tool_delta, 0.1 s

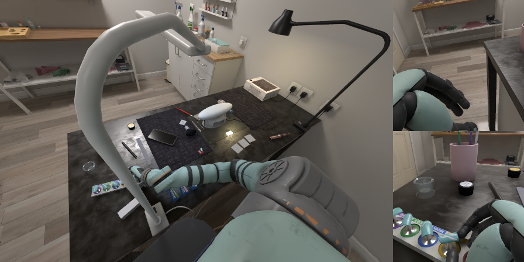R -228 566 202, -63 70 -32, -46 0 89, 9, tips 14 24 90, 15 55 91, 5 36 62. L -457 461 -25, 37 82 44, 76 0 -64, 17, tips 13 -24 104, 20 -54 105, 6 -54 106. Base. Head -40 41. Camera 578, 8 74 67, 99 -11 0

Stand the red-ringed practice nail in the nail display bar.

R489500479500500500500t500499500i500500500m500500500 L500500500500500500501t500500500m500499499 B500500500 E501500
